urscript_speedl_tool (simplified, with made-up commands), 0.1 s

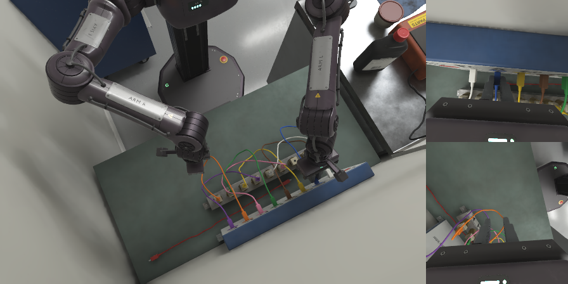R -57 966 154, 0 100 0, -11 0 99, 26. L 316 960 98, 19 91 -36, -90 1 -44, 12. Base. Camera 1143, 0 98 22, 100 0 0

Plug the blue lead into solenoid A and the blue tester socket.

right: speedl(in_tool([0.003, 0.005, -0.003, 0.00, 0.00, 0.00]), a=5)
right: rq_move(195)
left: speedl(in_tool([0.028, -0.001, 0.009, -0.02, -0.01, -0.01]), a=5)
left: rq_move(255)
set_base([-0.005, 0.000, 0.00])
